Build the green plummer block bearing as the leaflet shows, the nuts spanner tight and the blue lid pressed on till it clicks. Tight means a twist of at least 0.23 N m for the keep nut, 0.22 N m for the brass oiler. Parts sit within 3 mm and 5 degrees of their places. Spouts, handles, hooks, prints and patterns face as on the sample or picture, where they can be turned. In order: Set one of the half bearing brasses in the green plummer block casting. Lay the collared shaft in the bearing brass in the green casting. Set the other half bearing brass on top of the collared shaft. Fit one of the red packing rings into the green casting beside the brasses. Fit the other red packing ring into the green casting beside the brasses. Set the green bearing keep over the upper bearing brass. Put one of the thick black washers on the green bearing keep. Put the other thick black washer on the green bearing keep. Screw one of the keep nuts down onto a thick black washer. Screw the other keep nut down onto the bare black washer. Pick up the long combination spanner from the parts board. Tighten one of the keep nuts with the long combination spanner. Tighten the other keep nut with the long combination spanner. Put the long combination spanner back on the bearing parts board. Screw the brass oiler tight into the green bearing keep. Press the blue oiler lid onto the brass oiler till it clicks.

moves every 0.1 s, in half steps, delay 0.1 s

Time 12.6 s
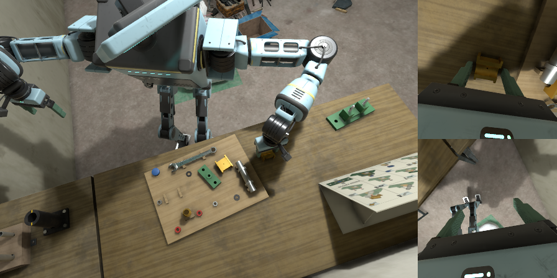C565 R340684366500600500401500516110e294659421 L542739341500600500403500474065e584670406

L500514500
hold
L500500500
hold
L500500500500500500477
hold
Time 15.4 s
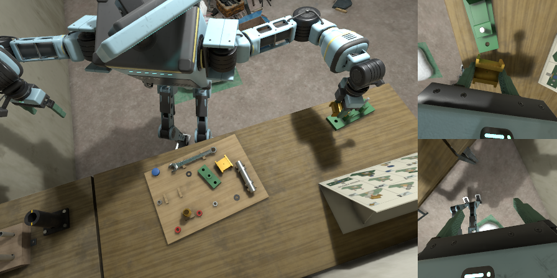C565 R340685366500600500401500516110e294659421 L614714375499600500504500400051e578670444

L608488547501442499500e510490474
L581490535500454497500
L554494524500470497500
L528496511501486499500
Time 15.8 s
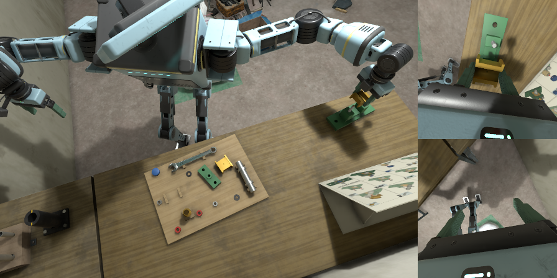C565 R340684366500600500401500516110e294659420 L634712384499600499542499409051e579669439

hold
hold
hold
hold
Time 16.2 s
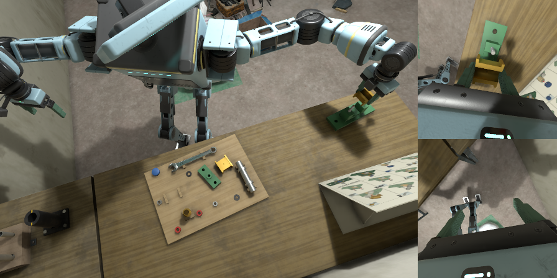C565 R340684366500600500401500516110e294659420 L636712385500600500545500411051e580668438

hold
L499510492500502500500
L499526489500504500500
L499538492
L498542496
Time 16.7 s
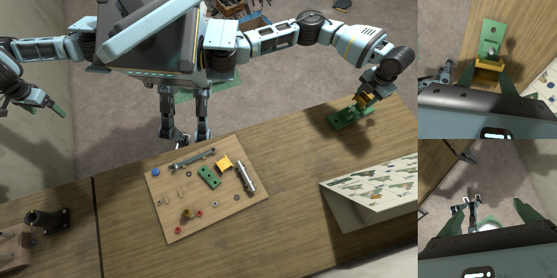C565 R340684366500600500401500516110e294659420 L636716384500600500543500410051e580669437

L499538499
L500530500
L500516500
hold
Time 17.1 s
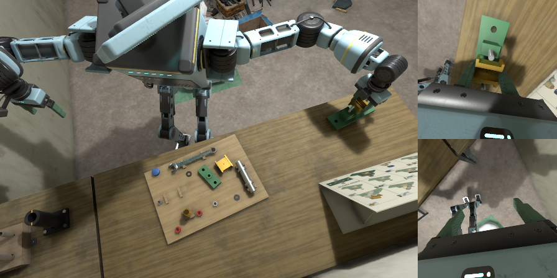C565 R340684366500600500401500516110e294659420 L636724384500600500543500410051e580671437

hold
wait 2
L500498500
L499502501
L499506501
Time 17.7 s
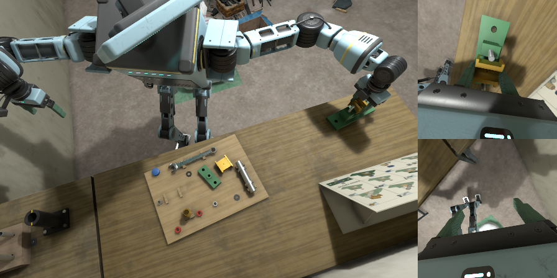C565 R340684366500600500401500516110e294659420 L636724384500600500543500410051e580672437

L500508500
L500510500
L500510500
L500508500
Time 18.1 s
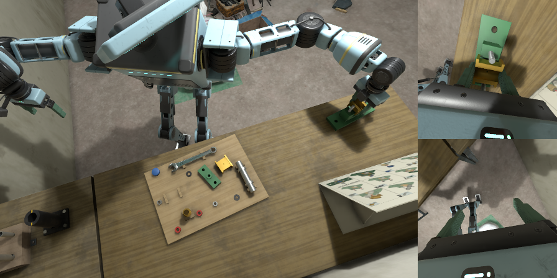C565 R340684366500600500401500516110e294659420 L636727384500600500543500410051e580672438

L499508499
L499508499
L500510500
L500508500
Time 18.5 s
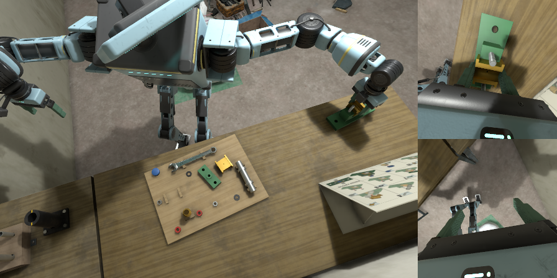C565 R340684366500600500401500516110e294659420 L636729384500600500543500410051e580673438

L500508500
L500508500
L499508499
L499508499
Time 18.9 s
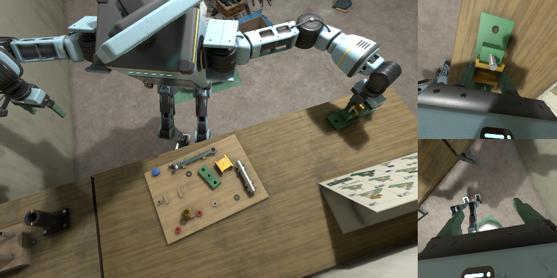C565 R340684366500600500401500516110e294659420 L636732384500600500543500410051e580673438

L500508500
L500510500
L500510500
L500508500
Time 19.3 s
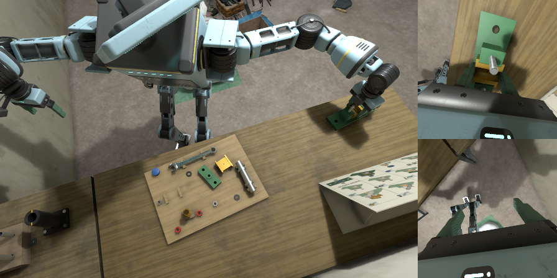C565 R340684366500600500401500516110e294659420 L636734384500600500543500410051e580674437

L499508499
L499508499
hold
hold
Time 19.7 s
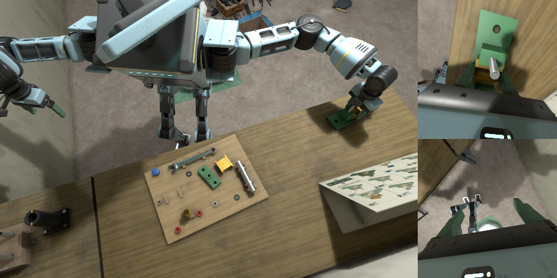C565 R339684366500600500401500516110e294659420 L636736384500600500543500410051e580674437

L500498500
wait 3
L500500500500500500510
L500500500500500500508
L500500500
